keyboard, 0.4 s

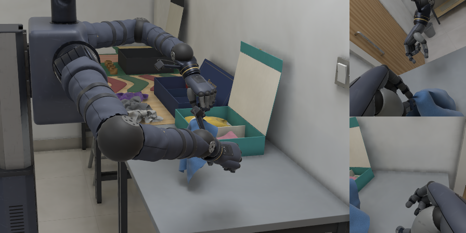R 146 599 1439, -14 70 70, 97 -6 26, 24, tips 15 20 124, 15 74 125, 6 43 74, -10 40 66, -21 39 60. L 91 525 1619, 8 99 -11, -53 14 83, 0, tips 16 -40 123, 16 -55 123, 7 -45 63, -10 -42 56, -22 -42 51. Base. Camera 1556, 1 31 95, 100 -2 0

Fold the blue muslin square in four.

R> a3 f4 s5 k5 l1 L> d34 f20 w3 i2 l1
